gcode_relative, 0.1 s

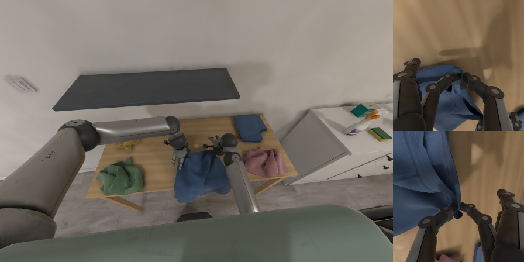R 512 -161 67, 36 10 -93, 93 -1 36, 0, tips 0 -10 146, 23 78 145, 0 6 148, -23 87 142. L 510 31 68, 23 -4 -97, 84 -50 22, 0, tips 0 16 145, 23 -77 146, 0 -1 145, -23 -87 142. Base. Head -6 52. Camera 129 -8 768, 61 -6 -79, -10 -99 0

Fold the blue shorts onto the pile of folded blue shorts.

T2 G91 G1 X0.1 Y0.2 Z-7.0 A-1.0 B2.2 C1.0 S0.0
